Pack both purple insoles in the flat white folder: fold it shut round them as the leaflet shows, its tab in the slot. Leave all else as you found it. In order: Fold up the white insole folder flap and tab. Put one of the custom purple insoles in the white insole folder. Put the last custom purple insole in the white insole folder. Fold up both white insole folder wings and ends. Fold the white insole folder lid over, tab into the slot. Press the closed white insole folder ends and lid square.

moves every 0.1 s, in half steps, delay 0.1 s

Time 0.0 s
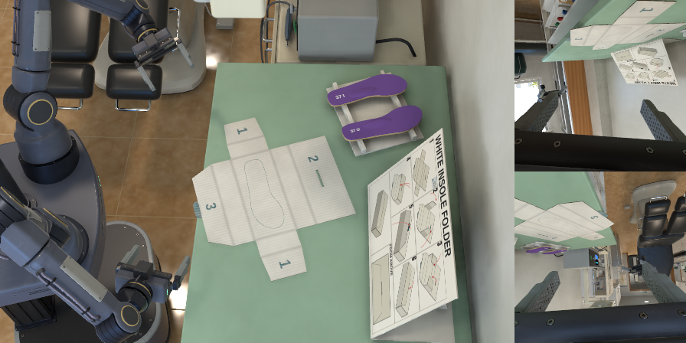C557 R432852428523545586403501525110e368776411 L428859561549522416587481546110e354786586

R498498499 L498498499
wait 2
Re492510504 Le494506494
Re489516509 Le489512490
Re486522510 L498496499e485516489
R497494501e485522512 Le485516489
Re484526511 Le484520486
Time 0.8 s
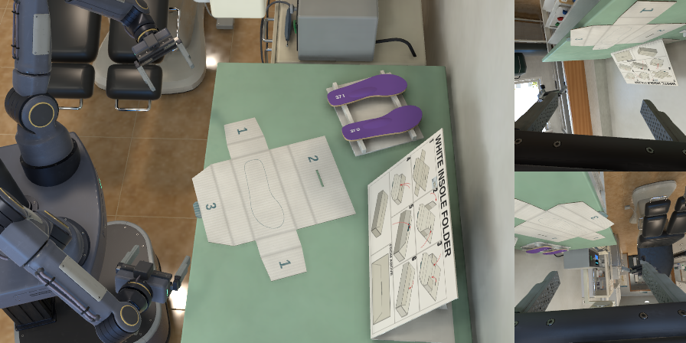C557 R432851428523545586403501525110e366779412 L428858561549522416587481546110e352788585

Re484532511 Le482524485
Re482536511 Le480526483
Re482538511 Le480528483
Re484538511 Le480530485
Re485538512 Le480530485
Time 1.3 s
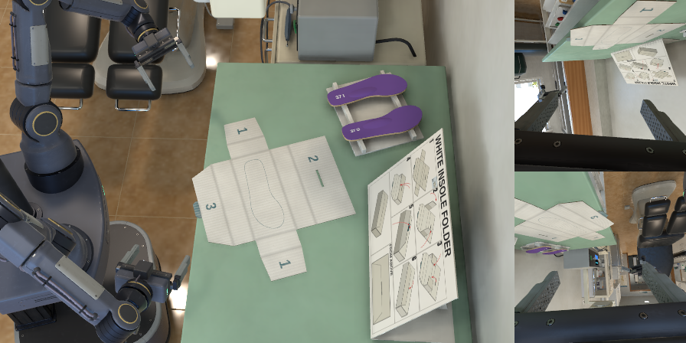C557 R432851428523545586403501525110e362787415 L428858561549522416587481545110e348795581

Re486540510 Le482532485
Re486540510 Le482534485
Re487540508 Le484534486
R498500499e487540506 Le484534486
Re489542507 L497500501e483536488
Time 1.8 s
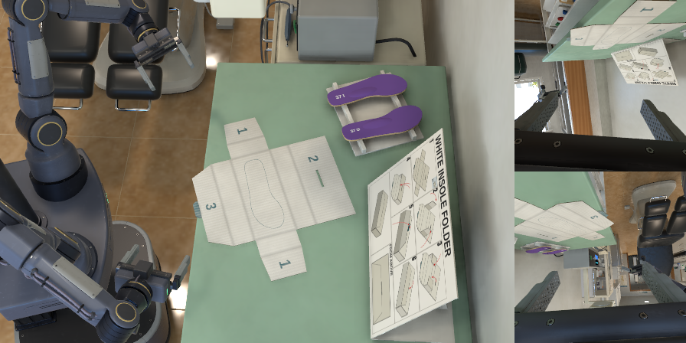C557 R432851428523545586403501525110e358797418 L428858561549522416587481545110e343803577

Re491538508 Le485534489
Re492534506 L498500499e488530492
Re493528502 Le492524493
Re496520501 Le493518496
Re497514501 Le495514496
